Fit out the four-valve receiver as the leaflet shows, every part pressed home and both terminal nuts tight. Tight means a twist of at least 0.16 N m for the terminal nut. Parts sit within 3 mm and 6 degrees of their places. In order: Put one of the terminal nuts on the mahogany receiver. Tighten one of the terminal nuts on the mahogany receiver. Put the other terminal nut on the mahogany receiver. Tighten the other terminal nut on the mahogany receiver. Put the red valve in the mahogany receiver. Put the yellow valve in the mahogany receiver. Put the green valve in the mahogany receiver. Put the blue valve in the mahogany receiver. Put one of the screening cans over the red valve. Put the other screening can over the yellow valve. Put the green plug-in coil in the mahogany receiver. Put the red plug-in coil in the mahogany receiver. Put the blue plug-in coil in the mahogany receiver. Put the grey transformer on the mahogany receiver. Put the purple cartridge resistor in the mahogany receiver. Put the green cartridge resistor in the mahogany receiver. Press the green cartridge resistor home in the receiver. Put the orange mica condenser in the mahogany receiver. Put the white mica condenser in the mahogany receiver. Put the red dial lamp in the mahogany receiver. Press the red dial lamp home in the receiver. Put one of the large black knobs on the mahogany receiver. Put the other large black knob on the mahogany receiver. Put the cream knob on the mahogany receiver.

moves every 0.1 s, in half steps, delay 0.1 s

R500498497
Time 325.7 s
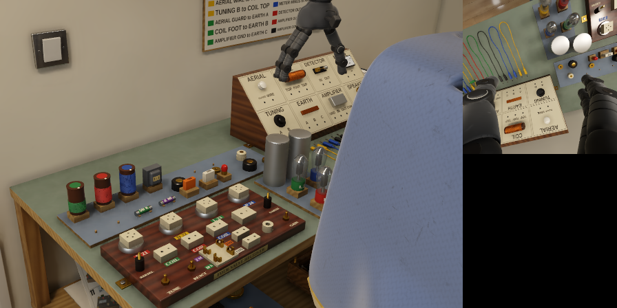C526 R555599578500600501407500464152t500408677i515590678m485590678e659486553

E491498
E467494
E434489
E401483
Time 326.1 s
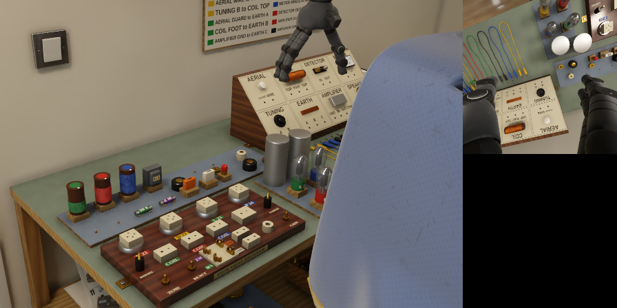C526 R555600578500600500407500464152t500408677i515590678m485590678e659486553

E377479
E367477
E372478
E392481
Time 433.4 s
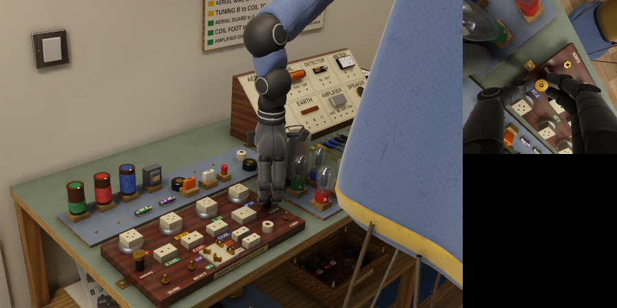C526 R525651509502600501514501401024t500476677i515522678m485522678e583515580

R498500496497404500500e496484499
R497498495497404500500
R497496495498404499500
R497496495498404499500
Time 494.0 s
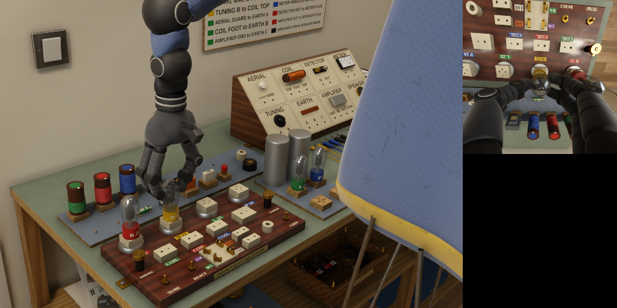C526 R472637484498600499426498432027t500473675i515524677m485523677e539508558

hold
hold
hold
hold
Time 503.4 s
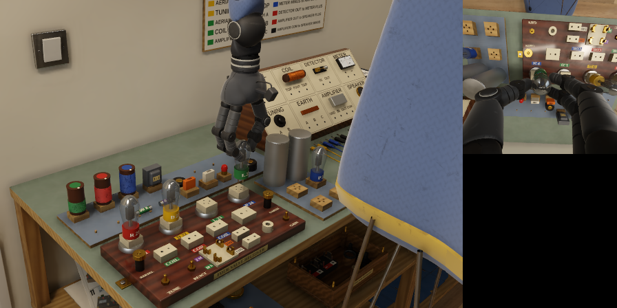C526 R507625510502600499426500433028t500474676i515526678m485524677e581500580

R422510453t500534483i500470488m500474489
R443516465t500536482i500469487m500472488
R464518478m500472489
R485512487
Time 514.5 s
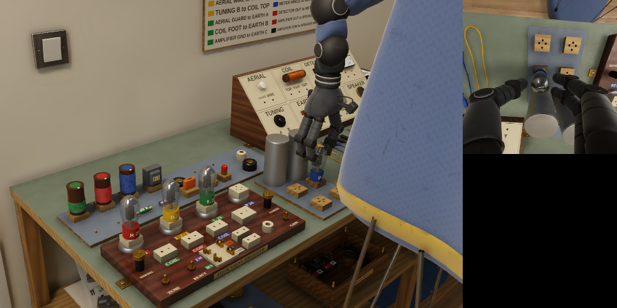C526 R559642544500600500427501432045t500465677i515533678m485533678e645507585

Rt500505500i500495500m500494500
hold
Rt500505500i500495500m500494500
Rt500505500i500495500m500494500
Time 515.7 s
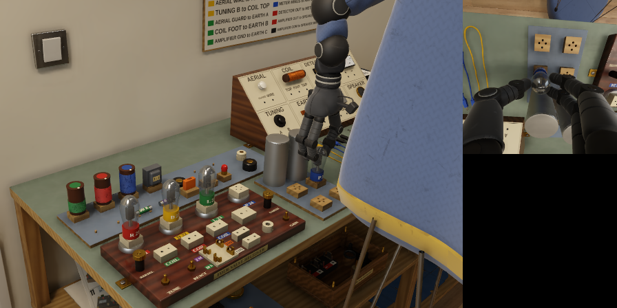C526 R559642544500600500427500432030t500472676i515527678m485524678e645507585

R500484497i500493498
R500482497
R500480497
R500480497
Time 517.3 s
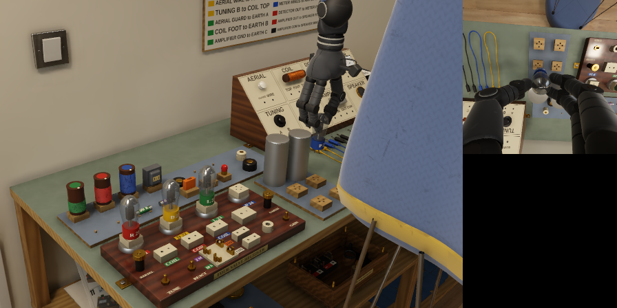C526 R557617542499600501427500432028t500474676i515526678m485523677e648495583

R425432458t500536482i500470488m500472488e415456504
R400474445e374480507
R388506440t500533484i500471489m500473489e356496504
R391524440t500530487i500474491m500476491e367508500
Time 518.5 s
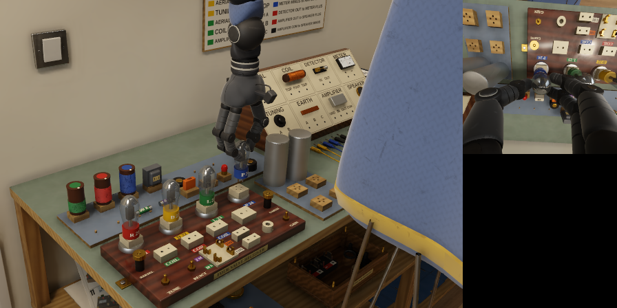C526 R509629518501600500427501432027t500475675i515526678m485523677e584499580

Rt500533484i500471489m500473489
Rt500528488i500475491m500477491
Rt500525490i500478492m500480493
hold
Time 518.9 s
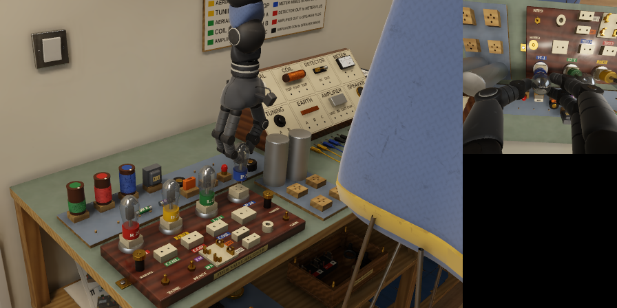C526 R509629518500600500427500432027t500474675i515526678m485523677e583500580

Rt500525490
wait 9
R500498497497500500500
R501500498495500503500
R501504498495500503500
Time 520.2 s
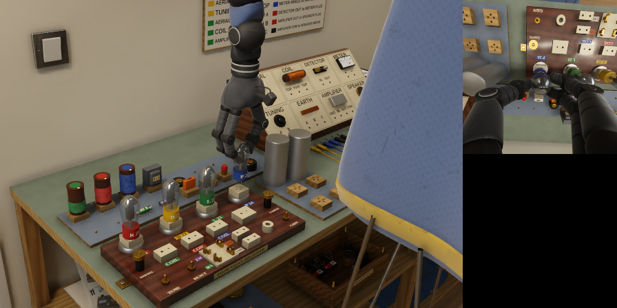C526 R509629518500600500427500432027t500474676i515526678m485523678e584500581

R500506497
R500506497499500502500
R500508497
R500508497
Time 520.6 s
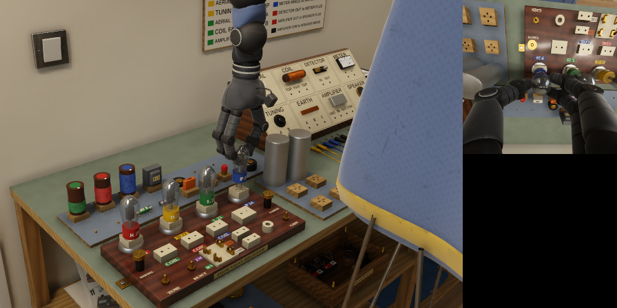C526 R509631518498600497427497432027t500474676i515526678m485523678e587502581

R500508497
R500508497
R500508497
R500508497
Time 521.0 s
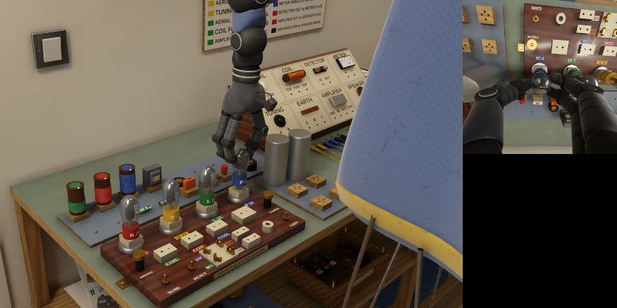C526 R509633518498600497427496432027t500474675i515526678m485523678e587504582

R498508496t500527489i500476491m500479492
R500496497t500532486i500472489m500474490
hold
hold
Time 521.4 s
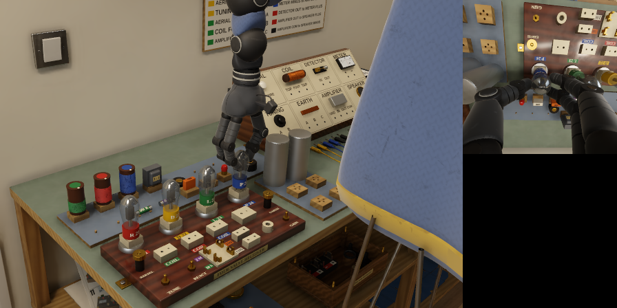C526 R509634518498600497427497432027t500474676i515526678m485523678e587504581

hold
hold
hold
R498500496t500527489i500476491m500478492
R498504496t500524490i500478492m500480493
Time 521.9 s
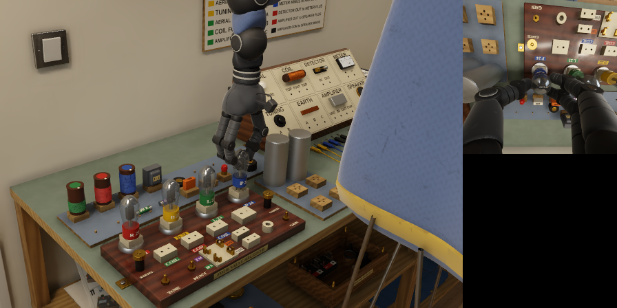C526 R509634518498600497427496432027t500474675i515526678m485523678e587504582

R500508497t500528488i500475490m500477491
R500512497t500532486i500472489m500474490
R500514497t500535483i500469487m500472488
R500514497
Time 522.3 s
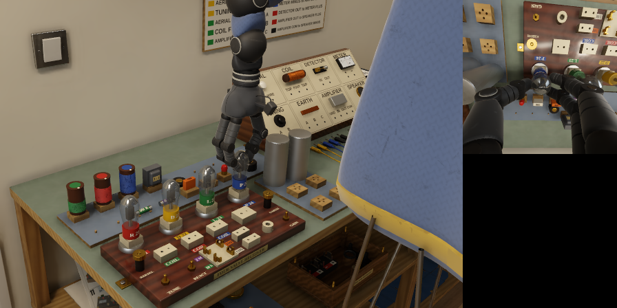C526 R509635518498600497427497432027t500475675i515526677m485523678e586505581

R501518496
R501520496t500534484
R501522496t500535483i500470489
R501520496
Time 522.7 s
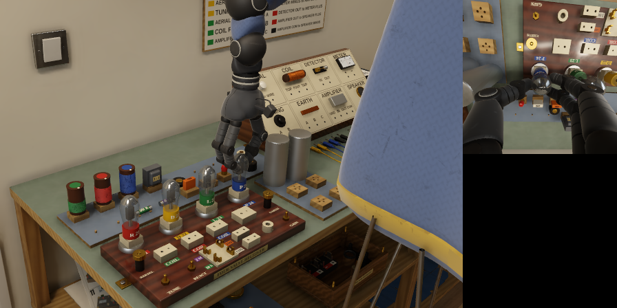C526 R509637518498600497427497432026t500475675i515526677m485522677e586506581

R500498497
hold
hold
hold
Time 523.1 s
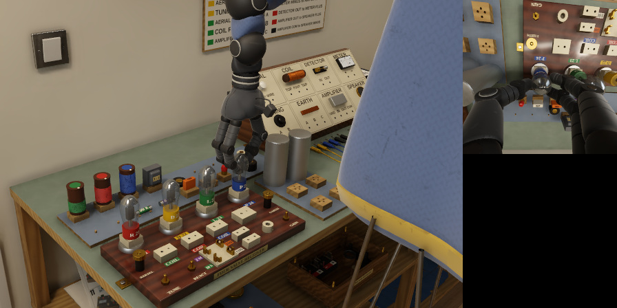C526 R509637518498600497427496432026t500475675i515527678m485523677e587507582

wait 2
R501498496
R501496496
Rt500533485i500472489m500473489
Rt500528488i500476491m500477491
Rt500524490i500478492m500480492
Ri500478493
Rt500519493i500484495m500485495
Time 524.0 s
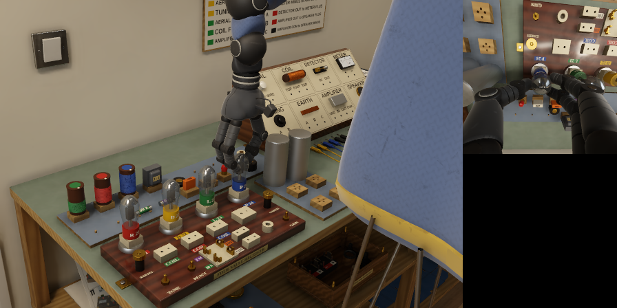C526 R509636518498600497427496432029t500474676i515527678m485523678e587507582

R500498497t500507498i500494499m500495499
R500500497t500499500i500501500m500501500
Rt500498500i500502500m500502500
Rt500497500i500503500m500503500
Rt500497500i500503500m500503500
Rm500503500
R500494497t500498500i500503500m500506500
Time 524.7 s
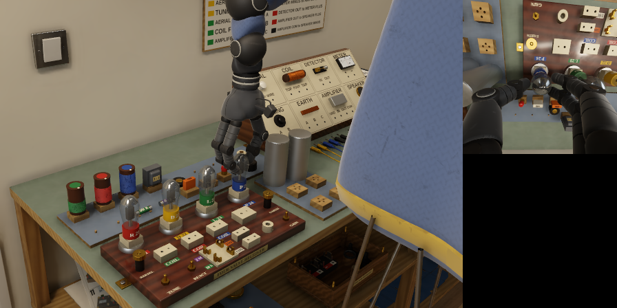C526 R509637518498600497427496432036t500470676i515531678m485527678e587507582

R501476498t500489501i500510500m500514500
R506452502501498498500t500487501i500511500m500515500
R520432520501488498500t500489501i500509500e539450509
R536424541501476498500e565442513
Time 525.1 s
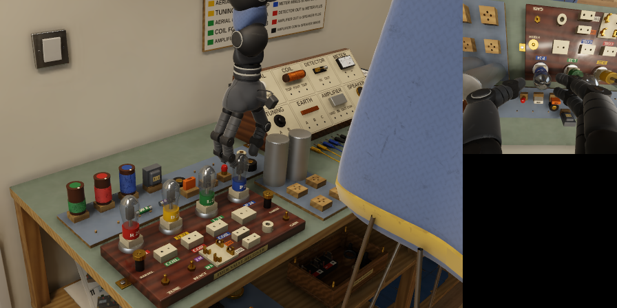C526 R510630519498600497428497431058t500459677i515540678m485540678e588504582

R555444565501458498500e589452515
R570470582504442498500e601466514
R573490585504440498500t500499500e600482511
R563500577504448498500e590492508
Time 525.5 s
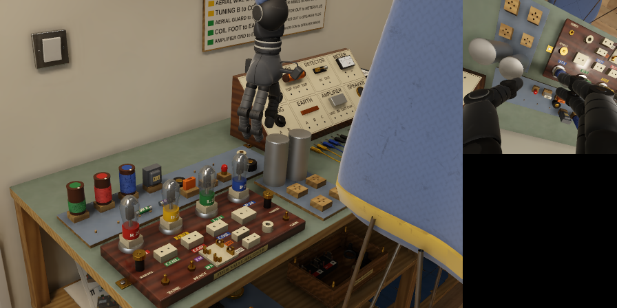C526 R523620534499600499456498410064t500456677i515543678m485543678e606493584

R546514554504464498500e561504505
R528520532503480500500e536510501
R512514513501492498500e517510501
hold
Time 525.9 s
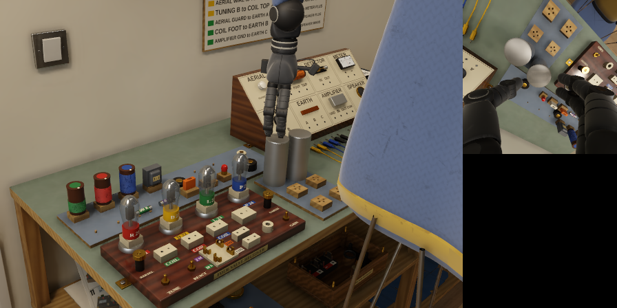C526 R532624545500600500478500402065t500455677i515543678m485543678e620492585

hold
hold
hold
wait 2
R501522498
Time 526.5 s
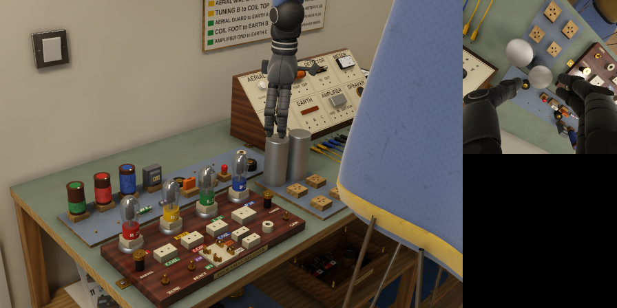C526 R532624546500600500478500402065t500455677i515543678m485543678e620493586

R501546498
R503554497
R501544498
R503526497
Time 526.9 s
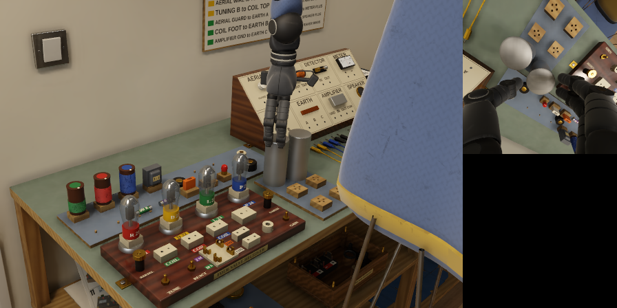C526 R532632546501600500478500402065t500455677i515543678m485543678e619498586

R500506497500500503500
hold
hold
Rt500504500i500496500m500496500
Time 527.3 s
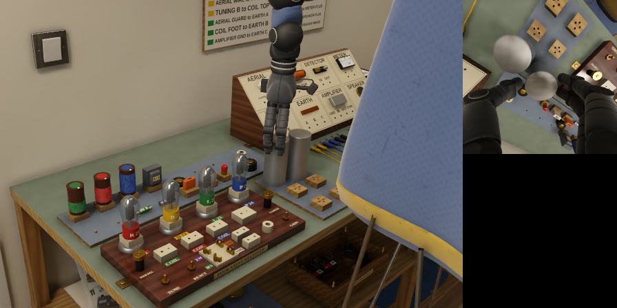C526 R532636546500600500478500402065t500455677i515543678m485543678e619501586

Rt500505500i500495500m500495500
Rt500505500i500495500m500495500
Rt500505500i500495500m500495500
Rt500506500i500495500m500495500
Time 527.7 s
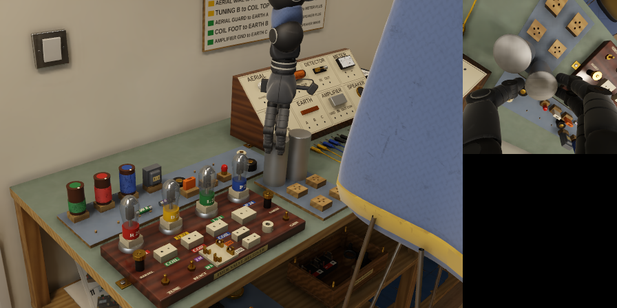C526 R532636546500600500478500402057t500460677i515539678m485539678e619501586

Rt500501500i500499500m500495500
Rt500502500i500498500m500499500
Rt500516495i500487497m500489497
Rt500531489i500476493m500478494
Rt500540483i500468489m500470490
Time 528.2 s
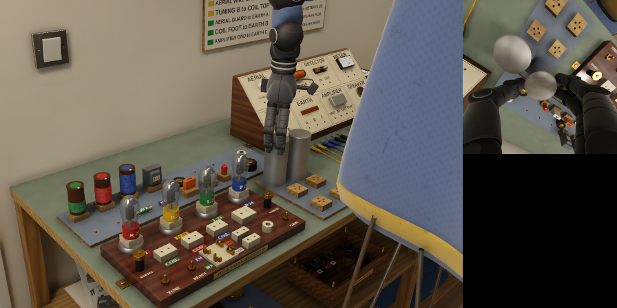C526 R532636546500600500478500402051t500463677i515537678m485536678e619501586

R501496496m500470490
R501492496i500467489m500469490
R503486497
R503484497
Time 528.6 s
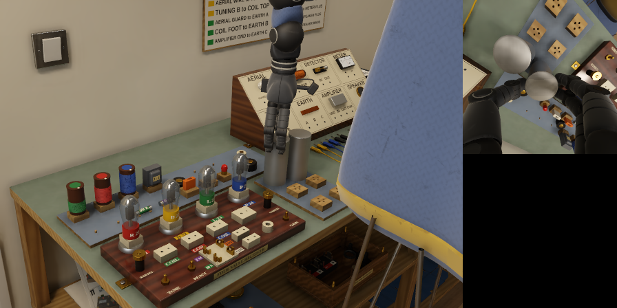C526 R533635546500600500478500402048t500465676i515537678m485535678e620501586

R500484497
R498486496
hold
hold
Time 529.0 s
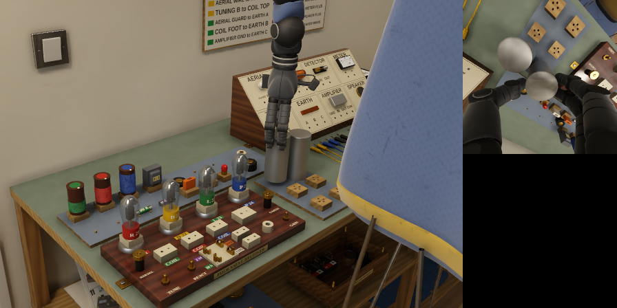C526 R533633546500600500478500402048t500465676i515537678m485535678e620499586

R500498497
hold
hold
R493474489
R486450483500502500500
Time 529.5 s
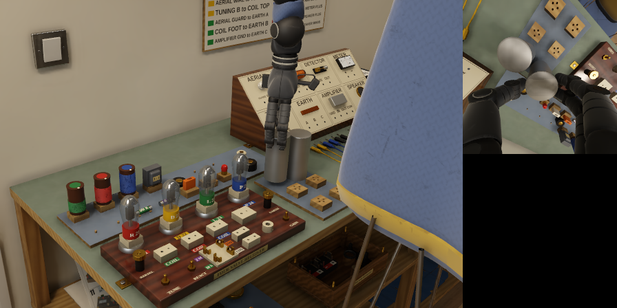C526 R533632546500600500478500402048t500465676i515537678m485535678e620499586

R472426471501504498500e478458498
R465412460501506498500e464448493
R456398453500508500500e459440489
R452394449498508499500
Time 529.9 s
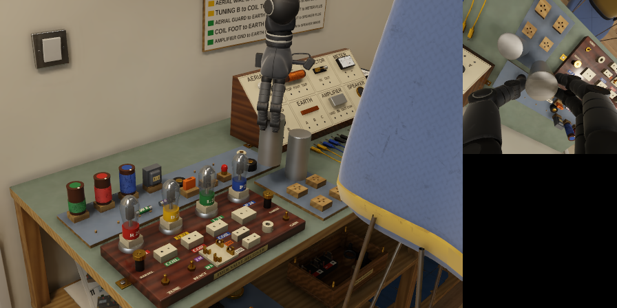C526 R526616539499600501475500403048t500465676i515537678m485535678e615491585

R444402442498510499500
R436420433498514499500
R425452421498518499500e404470477
R414480412498520499500e385486472
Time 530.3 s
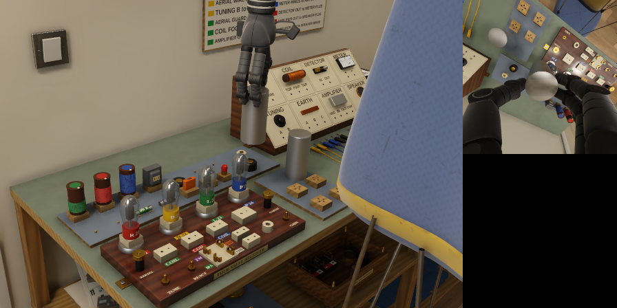C526 R514597527499600500466500406048t500465676i515537678m485535678e602479582

R410492408500522500500e379498466
R411496407500522500500e383508465
R414498407499524502500e390510460
R414498407499524502500e392504454
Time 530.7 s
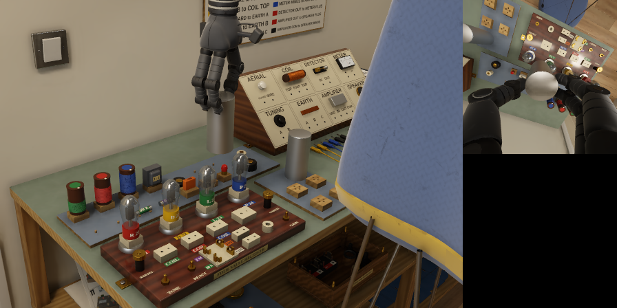C526 R494596508500600500451500413048t500465676i515537678m485535678e575477574

R415498408499522502500e392474438
R416498411499520502500e401476438
R414496410499520502500e405498439
R413498408499520502500e406506434
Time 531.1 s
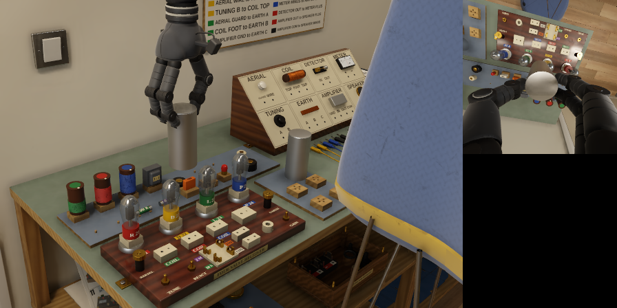C526 R475596488500600499437499422048t500465676i515537678m485535678e550473561

R416502414500518503500e412482424
R424506420500514503500e423484427
R442510438500510503500e441502445
R464516459499506502500e462518468
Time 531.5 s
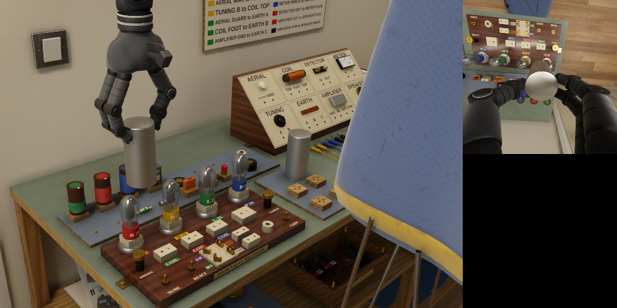C526 R457597471499600499428499431048t500465676i515537678m485535678e530471544

R483512480
hold
hold
hold
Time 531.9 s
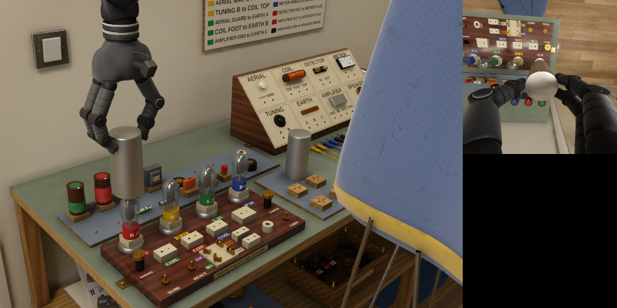C526 R453600468499600499426498432048t500465676i515537678m485535678e524473540

hold
hold
hold
hold
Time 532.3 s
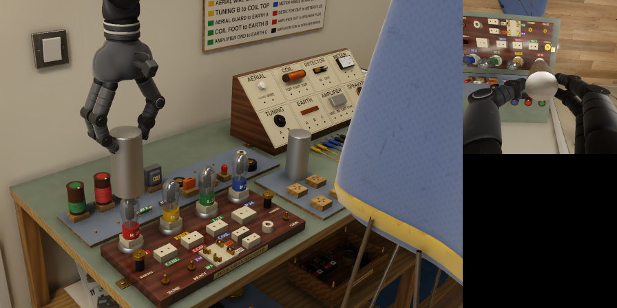C526 R453600467498600499426498432048t500465676i515537678m485535678e524473540

hold
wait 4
R500520497t500537486
R500540497
R500554497
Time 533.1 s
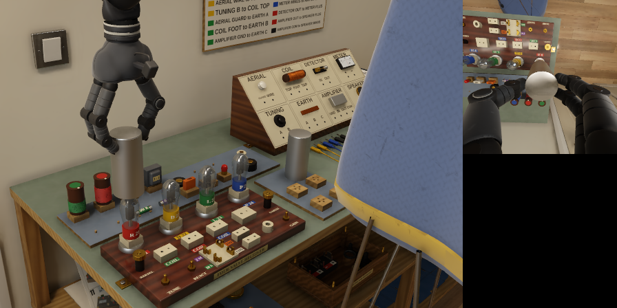C526 R454601468498600499426498432048t500465676i515537678m485535678e524474540

R498560496500500503500
R498562496
R500560497
R501552498500500500500
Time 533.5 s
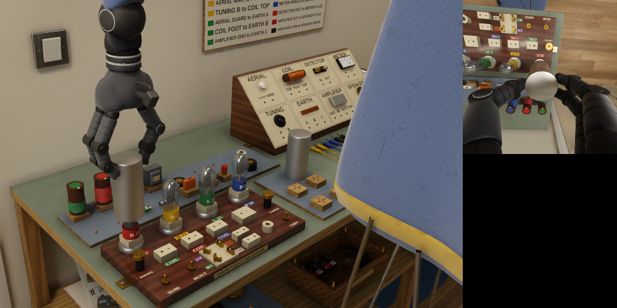C526 R453615468498600499426497432048t500465676i515537678m485535678e522484541

R501540498e494526495
R500522497e498516499
R501504496e500508500
R500496497
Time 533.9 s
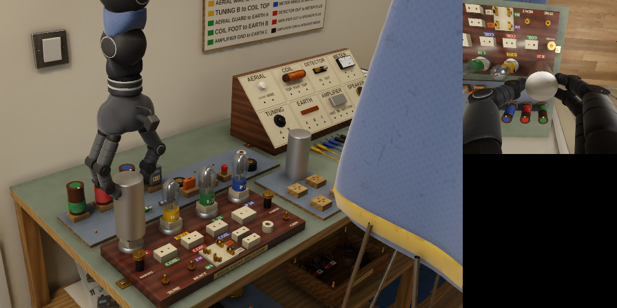C526 R453624468498600499427498432048t500465676i515537678m485535678e520490540

hold
hold
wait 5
R501500496
R501504496
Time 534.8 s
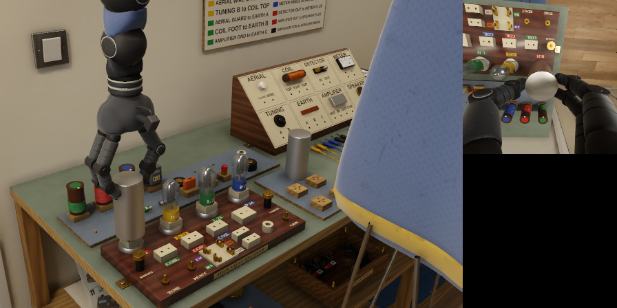C526 R453624468498600499426497432048t500465676i515537678m485535678e520490540

R501506496
R500506497
R500508497
R500508497
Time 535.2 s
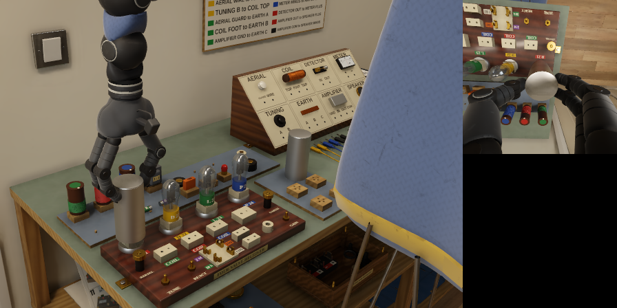C526 R453626467498600498426497432048t500465676i515537678m485535678e520491540

R501508498
R501506498
R500506497
R500508497
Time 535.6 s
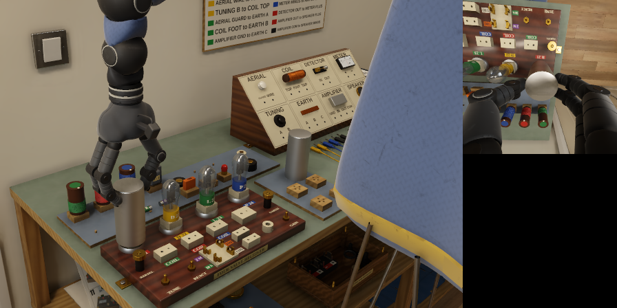C526 R454628468498600499426497432048t500465676i515537678m485535678e520493540

R500508497
R500508497
R501508496
R501508496
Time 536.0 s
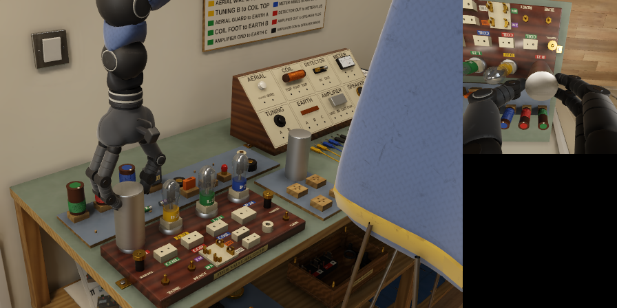C526 R453630468498600499426497432048t500465676i515537678m485535678e519494540

R500506497
R500504497
hold
hold
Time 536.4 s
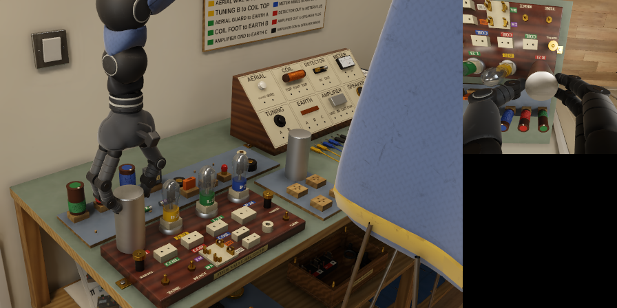C526 R453632468498600499426497432048t500465676i515537678m485535678e519496540

hold
R500500497
R500506497
R500508497
R500514497
R500518497
